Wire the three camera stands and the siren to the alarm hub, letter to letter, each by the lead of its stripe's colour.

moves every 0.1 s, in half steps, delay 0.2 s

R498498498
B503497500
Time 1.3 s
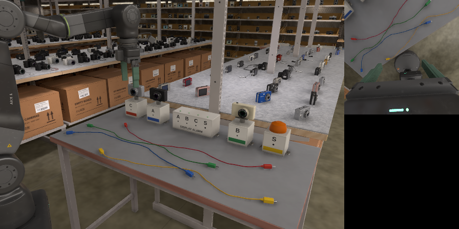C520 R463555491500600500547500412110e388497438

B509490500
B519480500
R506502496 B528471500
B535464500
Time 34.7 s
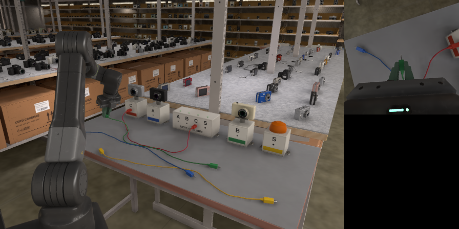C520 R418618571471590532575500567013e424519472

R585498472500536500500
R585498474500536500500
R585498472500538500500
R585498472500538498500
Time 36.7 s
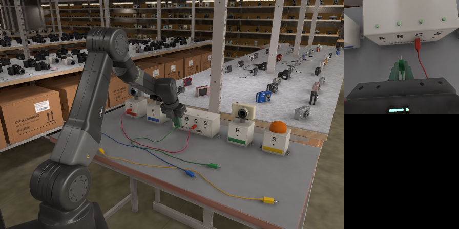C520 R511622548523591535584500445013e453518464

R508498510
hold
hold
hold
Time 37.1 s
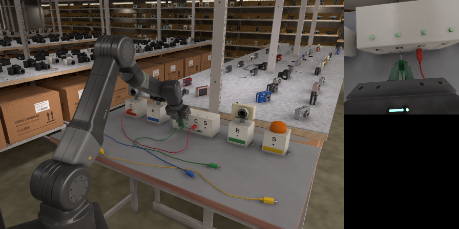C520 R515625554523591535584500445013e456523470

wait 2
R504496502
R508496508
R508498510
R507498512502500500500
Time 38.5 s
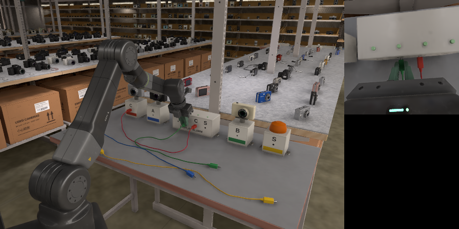C520 R518625559523591535584500445013e458527473

hold
R515498521
R517498523508500494500
hold
hold
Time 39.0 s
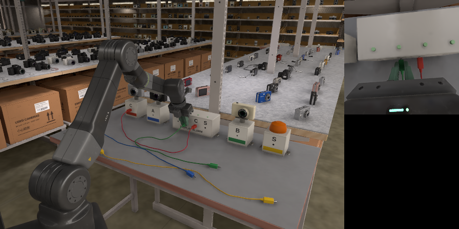C520 R518625559522591535584500445013e458527474

hold
hold
R509498512504500496500
R504498504504500498500
R500498498502500498500
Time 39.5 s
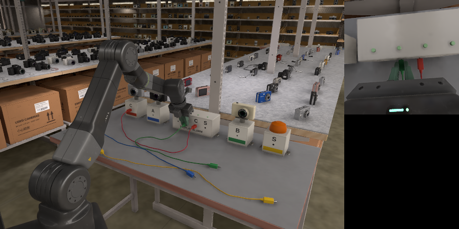C520 R519625560523591535584500445013e458527474

R498498494502500500500
hold
hold
R498498494498502500517
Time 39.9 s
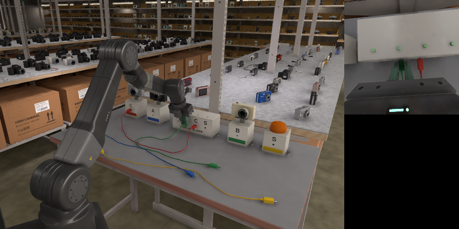C520 R519625560523590536584500445013e458526473

hold
R498498494500500500500
hold
R498498498
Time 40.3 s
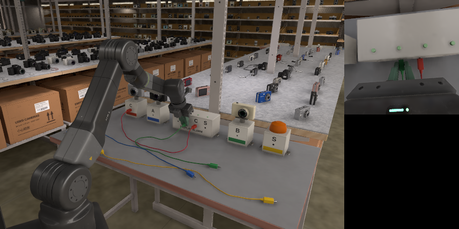C520 R519625560523591536583500445026e458526473

hold
hold
hold
R494488492
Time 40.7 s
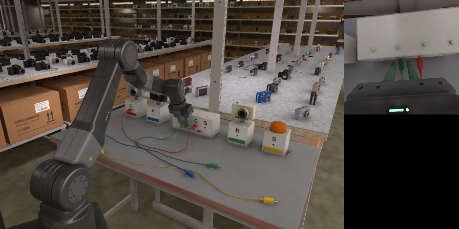C520 R518625559523590536584500445030e458526473

R491476484
R485456467500502500500
R484446451500508500500
R495454440500520500500
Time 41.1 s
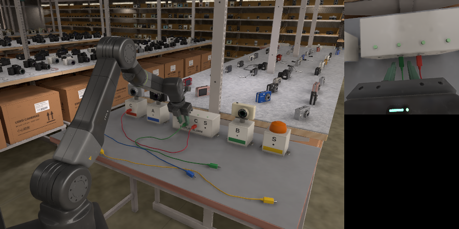C520 R517622557523590536584500445030e457524471

R511474432500530500500
R521488431500534500500
R523492433500536500500
R523492433498536500500
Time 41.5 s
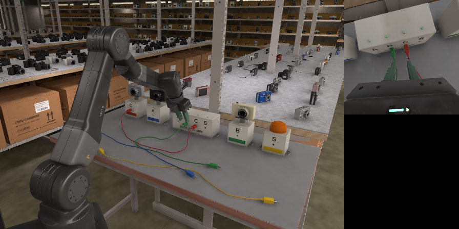C520 R517614544529590532573501432030e453516461

R523492433498536500500
R521494433500536500500
R521496433500536500500
R521500433500536500500
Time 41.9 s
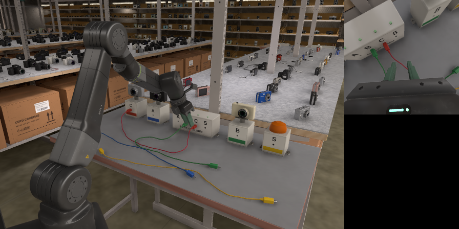C520 R523613530536591522551500414030e453512455

R521502435500536500500
R521504435500536500500
R521506433500536500500
R521508433500536500500
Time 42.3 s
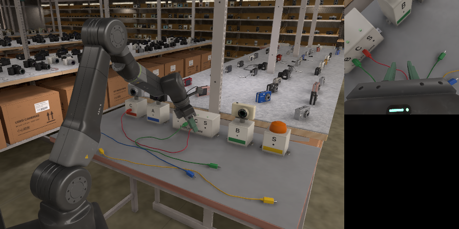C520 R527613515541591512526501403030e453510451

R521510433498536500500
R519514433498536500500
R519518433500536500500
R519518435500536500500
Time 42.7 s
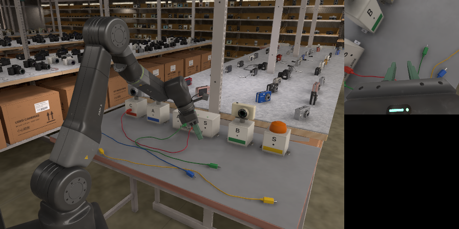C520 R532615501542591500498500400030e455509448

R519520435500536500500
R517518439500532500500
R514516447498528500500
R510512460498520500500
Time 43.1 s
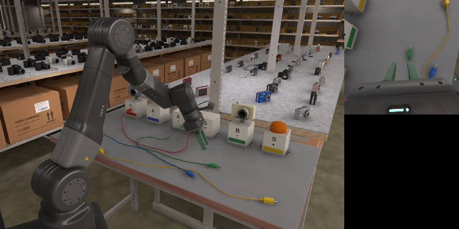C520 R537620487540591488471501404030e459509446

R505506476500512500500
R501502488500506498500
hold
R498498500500500500500
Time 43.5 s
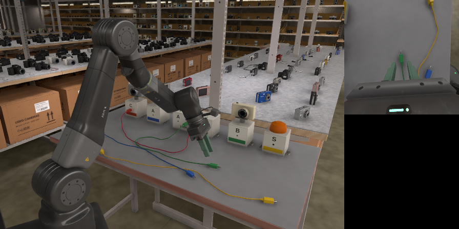C520 R539622479538591483459500409030e462510446

hold
hold
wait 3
R504510496
R510524494
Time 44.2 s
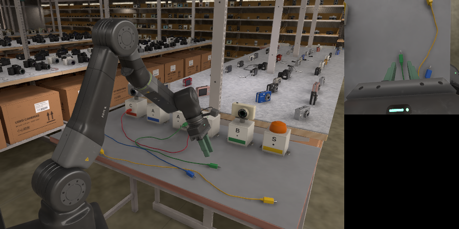C520 R539622479538591482458500409030e462510446

R516540493
R518548491
R514542493
R508530492
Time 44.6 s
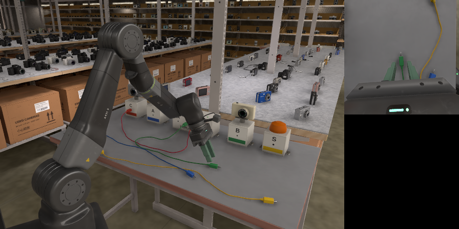C520 R541629479538591482458500409030e465512448

R504514494
hold
hold
R498498498500500500470
